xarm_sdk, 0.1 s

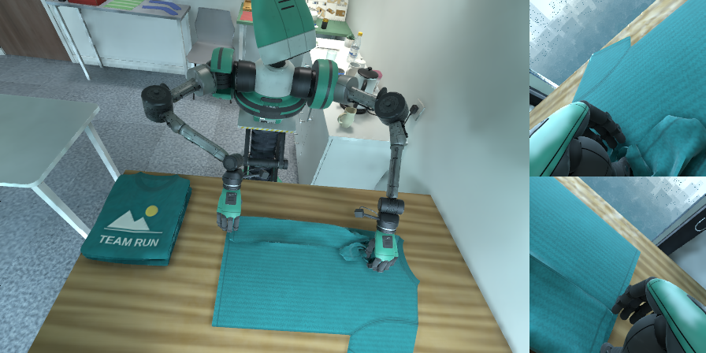R 566 -106 69, -1 -1 -100, 100 0 -1, 39, tips 15 20 124, 21 74 125, 4 74 125, -12 75 122, -27 77 109. L 659 388 21, 0 1 -100, -100 -1 0, 19, tips 15 -31 123, 21 -65 125, 4 -66 125, -12 -64 122, -28 -66 110. Base. Camera 992 -67 829, -64 6 -76, -2 99 10
right.set_servo_cartesian([565.7, -106.2, 69.3, -179.2, 0.3, 90.0])
right.set_gripper_position(349)
right.move_thumb(15.0, 19.7, 124.0)
right.move_index(20.9, 74.2, 125.2)
right.move_middle(4.0, 74.2, 125.1)
right.move_ring(-12.2, 74.9, 121.7)
right.move_little(-27.2, 76.9, 109.5)
left.set_servo_cartesian([658.7, 388.0, 21.0, -179.9, 0.5, -89.5])
left.set_gripper_position(167)
left.move_thumb(15.4, -31.4, 123.4)
left.move_index(20.6, -64.7, 124.9)
left.move_middle(4.3, -65.9, 125.1)
left.move_ring(-12.5, -64.5, 122.0)
left.move_little(-27.7, -66.4, 109.7)
base.move(0.0, 0.0, 0.0)

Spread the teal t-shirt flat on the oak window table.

right.set_servo_cartesian([565.9, -106.2, 69.3, -179.2, 0.3, 90.0])
right.set_gripper_position(351)
right.move_thumb(15.0, 19.6, 124.0)
right.move_index(20.7, 74.6, 125.0)
right.move_middle(3.9, 74.0, 125.1)
right.move_ring(-12.3, 75.2, 121.7)
right.move_little(-27.5, 77.2, 109.5)
left.set_servo_cartesian([656.1, 387.9, 20.4, -179.9, 0.4, -89.5])
left.set_gripper_position(71)
left.move_thumb(15.9, -35.4, 122.4)
left.move_index(20.6, -60.3, 124.4)
left.move_middle(4.3, -61.5, 124.5)
left.move_ring(-12.5, -61.4, 122.1)
left.move_little(-27.6, -63.3, 109.7)
base.move(0.1, 0.0, 0.0)
